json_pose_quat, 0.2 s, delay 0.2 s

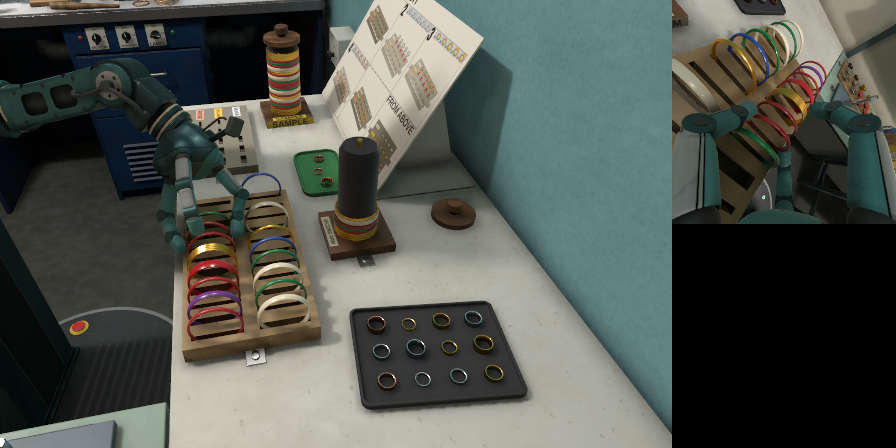R 401 -176 883, 21 -80 -57, -87 -42 27, 73, tips 0 -45 153, 38 22 153, -40 23 153. Base. Camera 536 -700 1325, 7 76 -64, 100 -8 1
{"arm": {"position": [0.401, -0.176, 0.883], "rotation": [0.341, 0.780, -0.419, 0.317], "gripper": 0.073, "thumb": [0.000, -0.045, 0.153], "index": [0.038, 0.022, 0.153], "middle": [-0.040, 0.023, 0.153]}, "base": [0.000, 0.000, 0.000]}

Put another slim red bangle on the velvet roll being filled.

{"arm": {"position": [0.401, -0.176, 0.905], "rotation": [0.336, 0.782, -0.421, 0.313], "gripper": 0.052, "thumb": [0.000, -0.037, 0.151], "index": [0.029, 0.017, 0.151], "middle": [-0.029, 0.017, 0.151]}}
